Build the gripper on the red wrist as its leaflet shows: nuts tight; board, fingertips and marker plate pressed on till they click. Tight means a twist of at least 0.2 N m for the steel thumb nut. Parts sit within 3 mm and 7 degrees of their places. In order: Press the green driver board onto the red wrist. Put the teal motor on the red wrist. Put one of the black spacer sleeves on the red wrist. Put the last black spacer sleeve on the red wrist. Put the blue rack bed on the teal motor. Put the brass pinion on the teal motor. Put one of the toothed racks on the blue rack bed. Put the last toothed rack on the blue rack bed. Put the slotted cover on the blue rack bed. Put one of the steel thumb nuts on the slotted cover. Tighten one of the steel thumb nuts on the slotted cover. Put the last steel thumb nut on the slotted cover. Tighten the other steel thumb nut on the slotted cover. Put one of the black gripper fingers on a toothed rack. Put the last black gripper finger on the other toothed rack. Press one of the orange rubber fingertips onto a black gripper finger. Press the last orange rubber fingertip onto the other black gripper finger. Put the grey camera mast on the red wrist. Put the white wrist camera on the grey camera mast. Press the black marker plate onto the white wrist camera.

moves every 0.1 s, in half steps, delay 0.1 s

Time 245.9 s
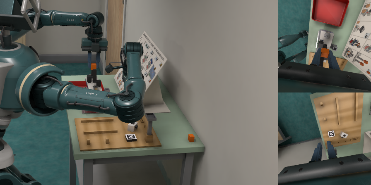C525 R508690632500600500477500597018e507655558 L466688718499600498598502522023e395643742

L498500500498500500509
L500500500
hold
hold
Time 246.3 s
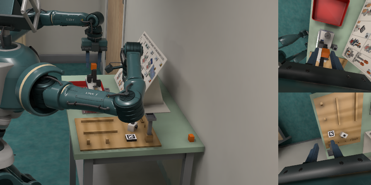C525 R508690632500600500477500597040e507655558 L466688718499600497598502522038e395643742

hold
R502500500
R518506505500500498500 L500484500
R539512512 L498464502
